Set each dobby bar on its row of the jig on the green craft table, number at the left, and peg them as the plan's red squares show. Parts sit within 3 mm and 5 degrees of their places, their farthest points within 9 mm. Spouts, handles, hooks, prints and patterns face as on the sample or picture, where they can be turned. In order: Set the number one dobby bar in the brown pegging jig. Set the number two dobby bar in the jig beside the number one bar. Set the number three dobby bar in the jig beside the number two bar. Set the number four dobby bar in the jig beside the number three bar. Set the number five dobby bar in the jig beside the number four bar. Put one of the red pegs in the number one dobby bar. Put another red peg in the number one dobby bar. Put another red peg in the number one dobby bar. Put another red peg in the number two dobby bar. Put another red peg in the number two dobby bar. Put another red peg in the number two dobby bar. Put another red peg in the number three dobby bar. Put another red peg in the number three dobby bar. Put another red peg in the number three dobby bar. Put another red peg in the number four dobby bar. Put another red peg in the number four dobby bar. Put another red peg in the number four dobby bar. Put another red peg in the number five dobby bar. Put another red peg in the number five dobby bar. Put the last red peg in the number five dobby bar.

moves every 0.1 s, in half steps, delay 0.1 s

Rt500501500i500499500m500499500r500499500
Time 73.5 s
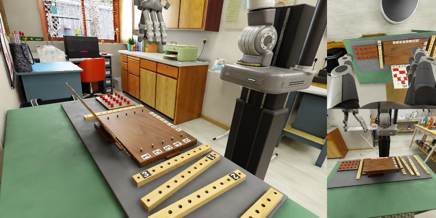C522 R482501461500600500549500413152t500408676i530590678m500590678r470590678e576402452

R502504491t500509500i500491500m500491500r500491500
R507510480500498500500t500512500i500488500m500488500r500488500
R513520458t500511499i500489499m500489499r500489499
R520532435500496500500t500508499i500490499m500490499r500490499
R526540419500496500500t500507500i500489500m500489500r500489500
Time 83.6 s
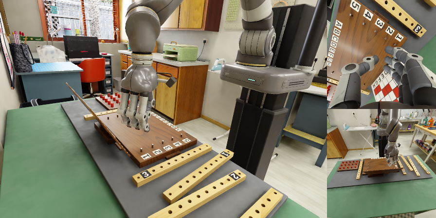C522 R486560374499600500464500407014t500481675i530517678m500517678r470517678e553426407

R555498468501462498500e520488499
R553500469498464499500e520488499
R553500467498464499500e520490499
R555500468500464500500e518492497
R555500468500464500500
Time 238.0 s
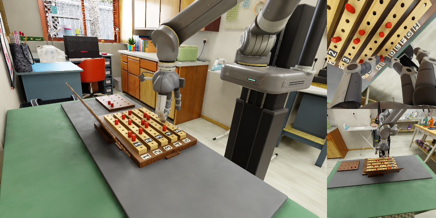C522 R504568405502600507530493595005t500486674i530594676m500514677r470598675e581444375

R500530500
R500526500
R500526500
hold
hold
R502512501t500520491m500465482
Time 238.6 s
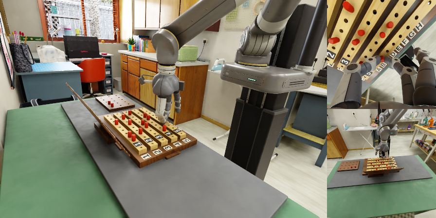C522 R504570405502600506530493595005t500487673i530594676m500515677r470598675e580445375

R502502501t500507497m500487495
R500500500t500499500m500500501
R500500500t500498499m500502500
R500498500t500497500m500502500
R500494500m500502499
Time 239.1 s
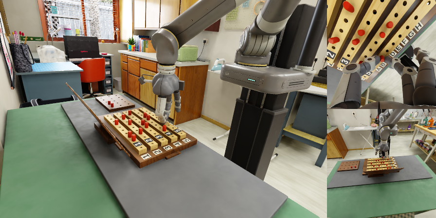C522 R504570405502600507530493595010t500484674i530594676m500518678r470598675e580445375

R500480500t500498500i500502499r500502499
R496468505
R479458518t500497501i500512494m500501501r500511494
R456452536t500496501i500516491m500502501r500515491
R433464553t500496502i500521488r500518488
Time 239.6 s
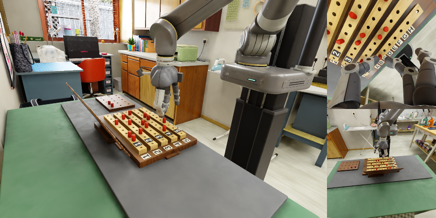C522 R501562407502600507530493595015t500481674i530601673m500520678r470605672e580441377

R421482564t500496501r500513490
R414494565t500497501i500511492m500501500r500510492
R414498568i500507494r500505496e411522526
R415500570i500506495r500505496e414526529
R414500568r500504496
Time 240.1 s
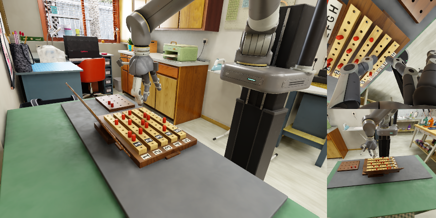C522 R478558425503600507530493595021t500477676i530622659m500521678r470621660e559443384

R415500567
R415500567r500503497
R415500567r500503497
R415500567
R414504568
